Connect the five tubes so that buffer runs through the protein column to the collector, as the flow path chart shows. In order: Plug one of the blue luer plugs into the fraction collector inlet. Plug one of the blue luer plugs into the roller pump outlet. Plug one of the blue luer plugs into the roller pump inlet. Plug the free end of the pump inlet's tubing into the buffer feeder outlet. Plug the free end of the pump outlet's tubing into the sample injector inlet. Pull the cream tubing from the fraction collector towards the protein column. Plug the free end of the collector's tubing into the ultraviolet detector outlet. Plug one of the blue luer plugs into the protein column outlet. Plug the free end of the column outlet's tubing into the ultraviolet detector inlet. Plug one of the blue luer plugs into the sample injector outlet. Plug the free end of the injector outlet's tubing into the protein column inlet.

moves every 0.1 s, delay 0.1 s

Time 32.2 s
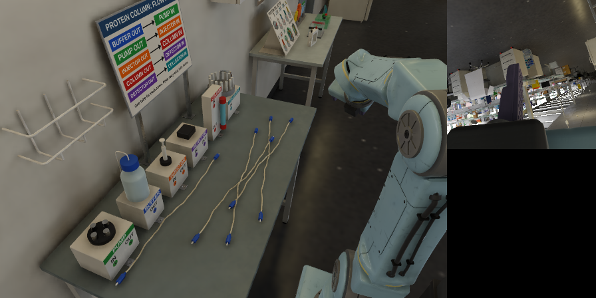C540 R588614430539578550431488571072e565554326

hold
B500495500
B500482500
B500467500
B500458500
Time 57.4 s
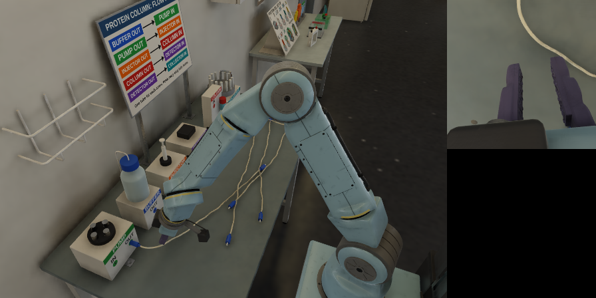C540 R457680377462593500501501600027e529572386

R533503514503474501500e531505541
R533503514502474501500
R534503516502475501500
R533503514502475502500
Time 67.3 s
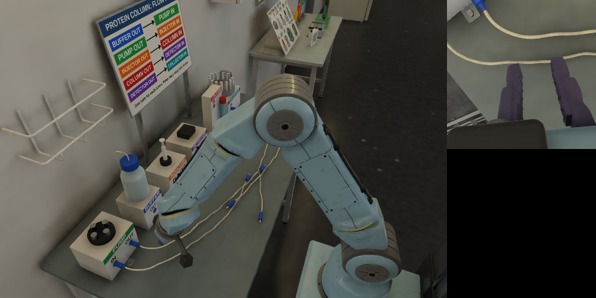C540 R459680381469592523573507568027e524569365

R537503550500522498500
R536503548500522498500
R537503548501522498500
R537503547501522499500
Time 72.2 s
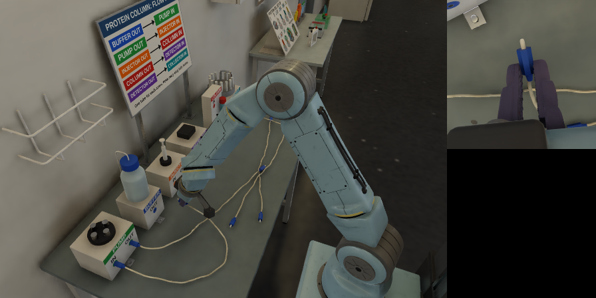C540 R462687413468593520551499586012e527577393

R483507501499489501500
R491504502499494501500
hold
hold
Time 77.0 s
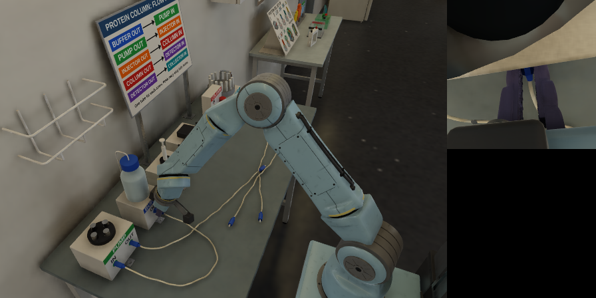C540 R446691408465593515539500592012e519584395

hold
R500500500500500500500
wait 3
R500500500500500500515
hold
hold
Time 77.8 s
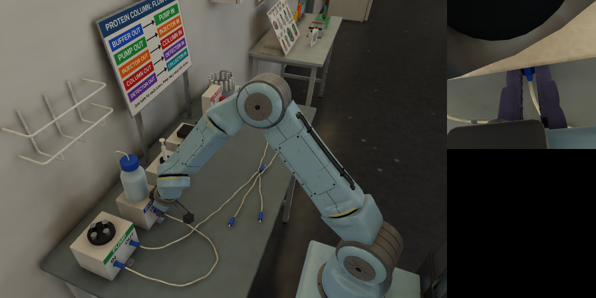C540 R446691408465593515539500592023e519584395

hold
hold
hold
R502497498
R505492495
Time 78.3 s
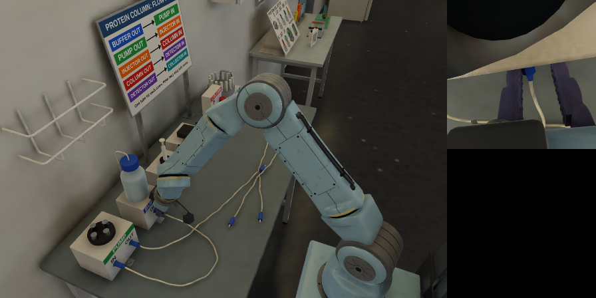C540 R446690408465593515539500592027e519584395

R512485493
R519480493500502499500
R527480497500508499500
R534485503500514500500
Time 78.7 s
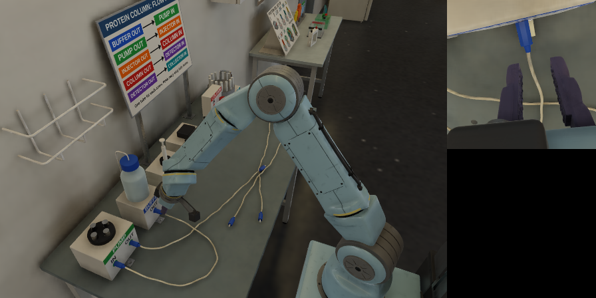C540 R454682406467593517544500590027e526576390

R539491512500519500500
R540496519500524500500
R537499525500525499500
R535501529500525499500
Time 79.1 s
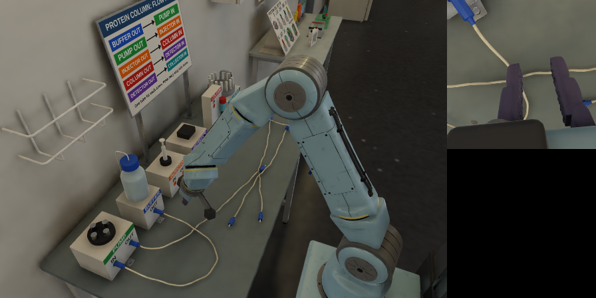C540 R471680413474593527571500570027e532569382

R535502533500525500500
R534503533500525500500e504499504
R533503533500525499500
R533503533500525499500
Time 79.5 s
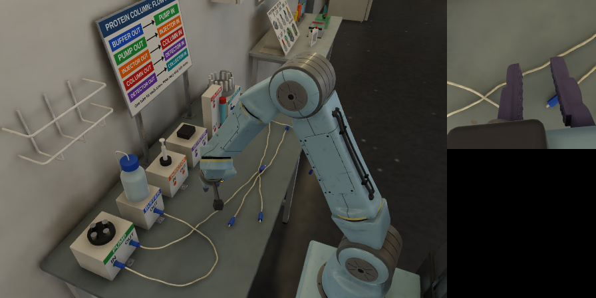C540 R487681428486593534592500538027e534569383

R533503532500525500500
R533503532500525500500
R533503532500525499500
R533502532500525499500
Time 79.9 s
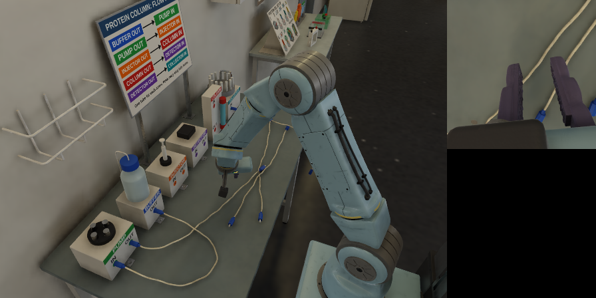C540 R501682442500593537600500501027e535570388

R534502532500525500500
R533503531500525500500
R531504529500524500500e503508519
R528506527500522500500e503509520
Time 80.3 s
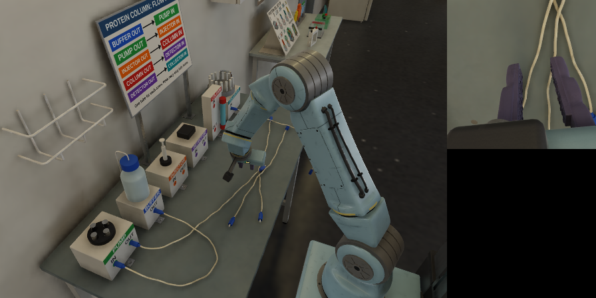C540 R516684456513593534593500463027e536573395

R525509524500520500500e500511519
R521513520500518499500e496513518
R515515514500514499500
R509514509501511500500
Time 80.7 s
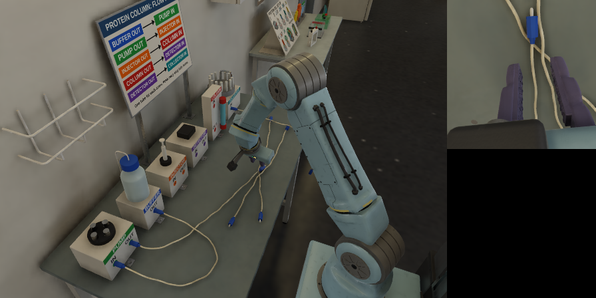C540 R525689465522593529580500440027e535578403

R505508504
R501503501500502500500
hold
hold
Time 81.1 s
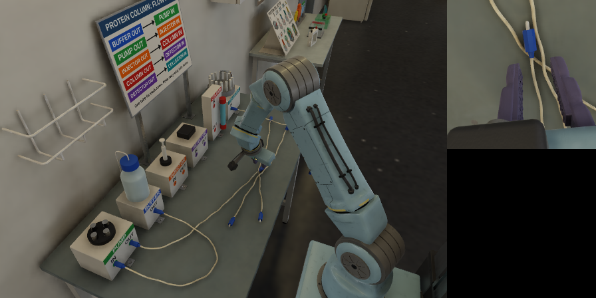C540 R526691466524593528576500435027e533580405

R502507503500502500494
R505514506500505500500
R505515506500504500500
R503513503500502500500
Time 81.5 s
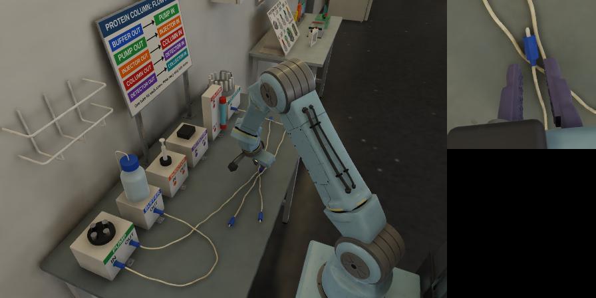C540 R527695467525593527573500432021e532582407

R501512501
R501511501500500500479
R502506499
R502502498
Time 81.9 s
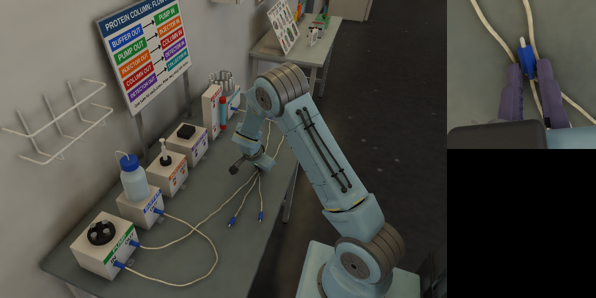C540 R528700468525593526572500431013e530586410

R502501498
R501501499
hold
hold
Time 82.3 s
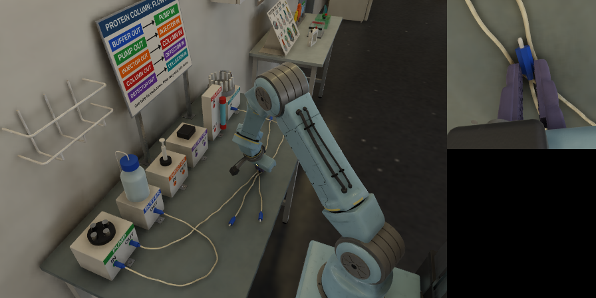C540 R529700467525593527572500431012e530586410

hold
hold
R499492499500499500500
R497483499500497500500
